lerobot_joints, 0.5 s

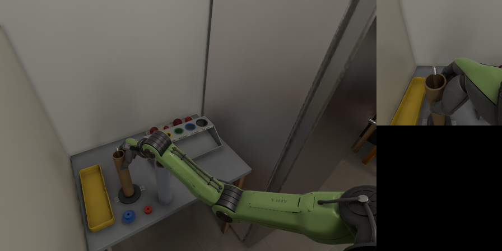R joints 46 10 80 -78 58, 738 -241 213, 43 36 -83, 65 -76 0, 36, tips 15 20 124, 24 71 125, 6 70 125, -10 41 63. Torso joints 635. Base. Camera 332 137 813, 28 -71 -64, -92 -38 2
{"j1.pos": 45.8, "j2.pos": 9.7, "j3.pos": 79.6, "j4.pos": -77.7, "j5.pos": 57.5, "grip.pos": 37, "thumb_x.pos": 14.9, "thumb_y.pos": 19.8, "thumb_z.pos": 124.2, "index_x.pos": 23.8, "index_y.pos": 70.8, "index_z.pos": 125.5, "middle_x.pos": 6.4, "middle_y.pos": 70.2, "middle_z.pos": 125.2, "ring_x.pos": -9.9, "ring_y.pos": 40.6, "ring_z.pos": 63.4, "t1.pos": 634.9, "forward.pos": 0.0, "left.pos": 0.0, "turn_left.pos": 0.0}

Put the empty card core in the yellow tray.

{"j1.pos": 51.2, "j2.pos": 9.8, "j3.pos": 81.1, "j4.pos": -84.5, "j5.pos": 56.6, "grip.pos": 21, "thumb_x.pos": 16.7, "thumb_y.pos": 34.5, "thumb_z.pos": 121.3, "index_x.pos": 22.8, "index_y.pos": 61.5, "index_z.pos": 123.9, "middle_x.pos": 5.5, "middle_y.pos": 64.1, "middle_z.pos": 123.4, "ring_x.pos": -9.9, "ring_y.pos": 40.6, "ring_z.pos": 58.6, "t1.pos": 635.0, "forward.pos": 0.1, "left.pos": 0.0, "turn_left.pos": 0.0}
